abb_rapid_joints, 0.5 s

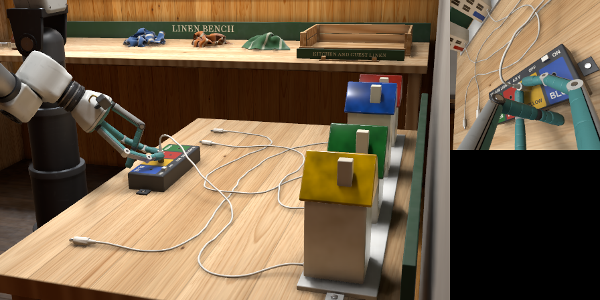R joints 44 73 -122 123 -53 -46 -66, 349 -193 51, 70 32 -65, -59 -27 -76, 38, tips 0 53 154, 11 -5 195, -10 -5 195. Torso joints 531. Base. Camera 773 -1352 446, -22 93 -30, 97 22 -3
MoveAbsJ [43.5,72.7,-122.2,123.4,-53.4,-46.5,-65.6], vmax, fine, tool0;
g_MoveTo 38.0;
Set_thumb [0.0,53.1,154.5];
Set_index [10.9,-5.2,194.8];
Set_middle [-9.7,-5.1,194.6];
Set_torso [531.0];
Set_base [0.0,0.0,0.0];

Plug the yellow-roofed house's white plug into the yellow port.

MoveAbsJ [44.0,73.4,-122.0,124.7,-51.9,-46.2,-67.1], vmax, fine, tool0;
g_MoveTo 27.9;
Set_thumb [0.0,53.0,154.9];
Set_index [6.0,1.4,192.6];
Set_middle [-5.8,1.4,192.6];
Set_base [-0.1,0.0,0.0];
